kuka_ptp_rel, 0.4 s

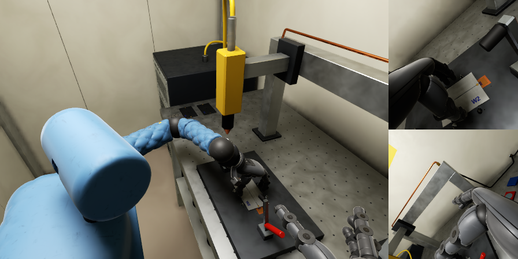R joints 73 66 -14 142 -112 64 -44, 474 -186 319, 38 92 -5, 92 -38 -12, 96, tips 17 -13 122, 29 106 123, 6 107 125, -18 107 121. L joints 94 33 -71 118 53 -98 75, 556 100 31, 1 0 -100, -100 2 -1, 64, tips 17 -7 124, 27 -87 125, 6 -87 125, -13 -40 67. Torso joints 210. Camera 233 -327 645, 24 78 -58, 94 -33 -5

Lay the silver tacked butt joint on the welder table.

L: PTP_REL {A1 -1.50, A2 0.26, A3 -0.83, A4 0.31, A5 -1.71, A6 0.93, A7 0.32}
L: GRIP(64.4)
